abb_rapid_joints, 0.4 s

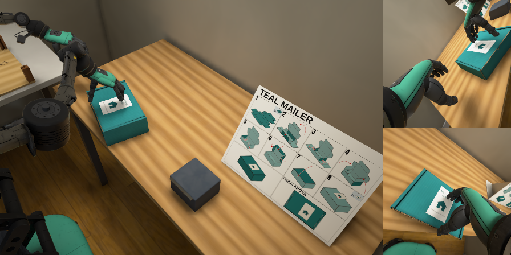R joints 80 -5 -86 62 51 -82 79, 532 126 130, -20 4 -98, 96 -17 -20, 89, tips 10 -6 124, 21 98 125, 4 98 125, -12 99 122, -28 98 106. L joints 52 83 -60 97 117 -33 -43, 517 363 168, 21 -15 -96, -79 56 -26, 73, tips 15 -3 124, 21 -91 125, 4 -91 125, -12 -91 121, -27 -92 108. Torso joints 305. Base. Camera 303 -741 848, 40 56 -73, 81 -58 0
T_ROB_R: MoveAbsJ [80.1,-4.7,-85.8,62.0,50.6,-82.5,78.7], vmax, fine, tool0;
T_ROB_R: g_MoveTo 89.4;
T_ROB_R: Set_thumb [10.3,-6.3,124.2];
T_ROB_R: Set_index [21.2,98.1,125.3];
T_ROB_R: Set_middle [4.4,98.1,125.0];
T_ROB_R: Set_ring [-12.5,98.5,121.5];
T_ROB_R: Set_little [-27.9,98.2,105.6];
T_ROB_L: MoveAbsJ [51.6,83.4,-60.3,97.2,117.3,-32.7,-42.7], vmax, fine, tool0;
T_ROB_L: g_MoveTo 72.9;
T_ROB_L: Set_thumb [15.2,-2.9,124.5];
T_ROB_L: Set_index [21.1,-90.9,125.2];
T_ROB_L: Set_middle [4.1,-90.6,124.9];
T_ROB_L: Set_ring [-12.3,-91.3,121.4];
T_ROB_L: Set_little [-27.3,-92.4,108.0];
Set_torso [305.0];
Set_base [0.0,0.0,0.0];

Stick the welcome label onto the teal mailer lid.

T_ROB_R: MoveAbsJ [80.0,-5.0,-87.1,61.7,48.1,-80.9,79.4], vmax, fine, tool0;
T_ROB_R: g_MoveTo 81.0;
T_ROB_R: Set_thumb [14.7,-1.1,124.1];
T_ROB_R: Set_index [21.2,93.7,125.2];
T_ROB_R: Set_middle [4.4,94.7,125.1];
T_ROB_R: Set_ring [-12.5,95.2,121.6];
T_ROB_R: Set_little [-27.9,96.5,106.5];
T_ROB_L: Set_thumb [15.3,-2.9,124.5];
T_ROB_L: Set_index [21.2,-90.8,125.2];
T_ROB_L: Set_middle [4.1,-90.9,125.3];
T_ROB_L: Set_ring [-12.3,-90.7,121.4];
T_ROB_L: Set_little [-27.3,-92.8,108.5];
Set_base [0.1,0.0,0.0];
